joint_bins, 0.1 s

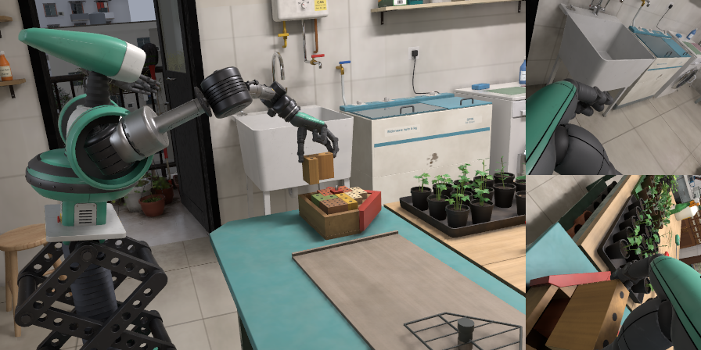R joints 126 23 -116 81 72 -79 60, 647 -152 966, -6 -38 -93, 99 -15 0, 88, tips 15 -5 125, 24 100 126, 6 95 125, -10 43 56, -22 42 51. L joints 5 50 84 131 78 -102 79, 323 486 1175, 76 -47 -45, -49 -87 7, 96, tips 15 12 123, 21 -106 124, 4 -106 125, -13 -107 122, -28 -104 102. Torso joints 187. Base. Camera -52 -1352 1324, 38 88 -28, 90 -42 -8

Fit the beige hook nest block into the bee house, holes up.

128 128 127 128 128 129 129 193 128 128 128 128 128 128 128 128 128 128 128 128 128 128 128 128 128 128 127 128 128 128 255 128 128 128 128 128 128 128 128 128 128 128 128 128 128 128 128 128 128 128
